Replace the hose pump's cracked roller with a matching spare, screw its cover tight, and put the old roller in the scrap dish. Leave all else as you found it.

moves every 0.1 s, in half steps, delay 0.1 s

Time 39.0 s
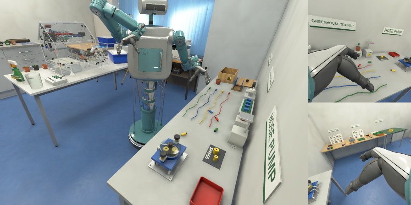C529 R463544485523565427404500470096t515488623i524605624m506606625e414484522 L583592497462563432418511556096t515512623i521394624m504394625e585594611

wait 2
Ri501500500
Ri502500500m501500500
Rm502500500
Rm502500500
hold
Ri501500500
hold
Ri500498501
R498502500t500505501i500491501m500494500
R496506501t500511501i500486501m500488500e503492505
Rt500511501i500488500m500488500e504490507
Rt500513500i500490500m500488500
Rt500512500i500489500m500488500
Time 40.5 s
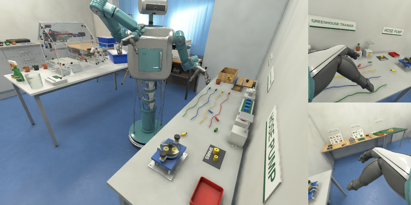C529 R462545485523565427404500471081t515497624i524592626m506596625e414483523 L583592497462563432418511556096t515512623i521394624m504394625e585594611

Rt500512500i500489500m500488500
Rt500512500i500489500m500488500
Rt500511500i500495500m500488500
R500502500t500509500i500495500m500495500
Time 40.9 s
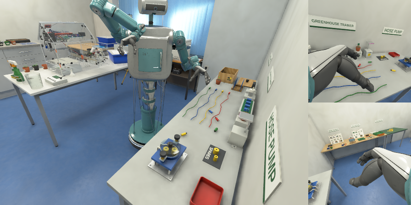C529 R462545485523565427404500470054t515511624i524579626m506582625e414483523 L583592497462563432418511556096t515512623i521394624m504394625e585594611

R500504500501500498500t500502500i500496500m500495500
R503512503507502494500t500503500
R504520509512504489500t500505499i500496499m500496499
R508530515518506481500t500499500i500499500m500499500
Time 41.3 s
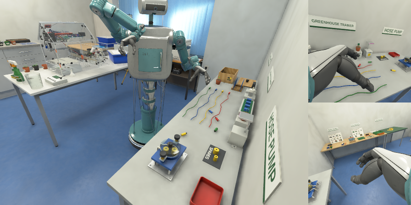C529 R462546485524566428404503471040t515519624i524574626m506574625e414483522 L583592497462563432418511556096t515512623i521394624m504394625e585594611

R511538520523508476500t499500500
R513546528530512470500t500499500i500501500
R517550535535516465500
R523552542541520459500e471550480
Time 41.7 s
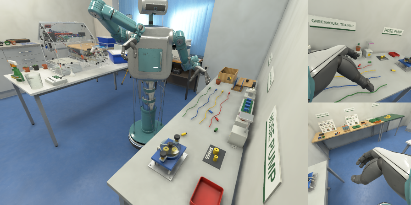C529 R465554490531572438405523479038t515520624i524573625m506573625e411488520 L583592497462563432418511556096t515512623i521394624m504394625e585594611

R527552551547524456500e464562478
R531548560552528452500e460568481
R537538565558534449500e456566488
R539526569563540446500e452570495
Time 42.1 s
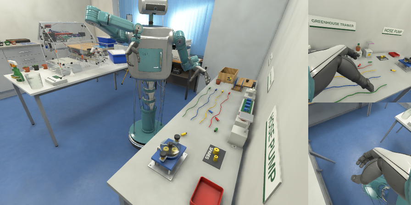C529 R471565501546577456416554508037t515520624i524573625m506573625e404500516 L583592497462563432418511556096t515512623i521394624m504394625e585594611

R544510570569546444500e451578500
R545494567573550445500e450584504
R547478557577552444500e448586513
R553462541576546440500e451582520
